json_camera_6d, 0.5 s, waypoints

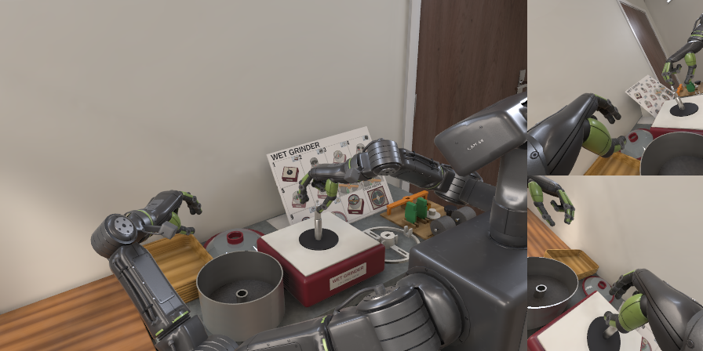R 123 69 1066, -28 81 52, -75 -52 41, 31, tips 15 24 124, 24 69 125, 6 70 125, -10 40 66, -21 39 60. L -163 102 976, 43 44 79, -14 90 -42, 31, tips 15 -24 124, 24 -69 125, 6 -70 126, -10 -40 66, -22 -39 60. Base. Camera 748, -8 -91 -40
{"right": {"position": [0.123, 0.069, 1.066], "rotation": [-0.597, 0.275, -0.753, -0.752, -0.518, 0.407], "gripper": 0.031, "thumb": [0.015, 0.024, 0.124], "index": [0.024, 0.069, 0.125], "middle": [0.006, 0.070, 0.125], "ring": [-0.010, 0.040, 0.066], "little": [-0.021, 0.039, 0.060]}, "left": {"position": [-0.163, 0.102, 0.976], "rotation": [0.892, -0.073, -0.447, -0.137, 0.897, -0.420], "gripper": 0.031, "thumb": [0.015, -0.024, 0.124], "index": [0.024, -0.069, 0.125], "middle": [0.006, -0.070, 0.126], "ring": [-0.010, -0.040, 0.066], "little": [-0.022, -0.039, 0.060]}, "base": [0.000, 0.000, 0.000]}

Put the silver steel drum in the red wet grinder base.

{"right": {"position": [0.066, 0.141, 1.022], "rotation": [-0.250, 0.692, -0.677, -0.967, -0.217, 0.136], "gripper": 0.030, "thumb": [0.015, 0.024, 0.124], "index": [0.024, 0.069, 0.125], "middle": [0.006, 0.070, 0.125], "ring": [-0.010, 0.040, 0.066], "little": [-0.021, 0.039, 0.059]}, "left": {"position": [-0.167, 0.140, 0.994], "rotation": [0.712, 0.466, -0.525, -0.646, 0.729, -0.228], "gripper": 0.031, "thumb": [0.015, -0.023, 0.124], "index": [0.024, -0.069, 0.125], "middle": [0.006, -0.070, 0.126], "ring": [-0.010, -0.040, 0.066], "little": [-0.021, -0.039, 0.059]}, "base": [0.000, 0.000, 0.000]}
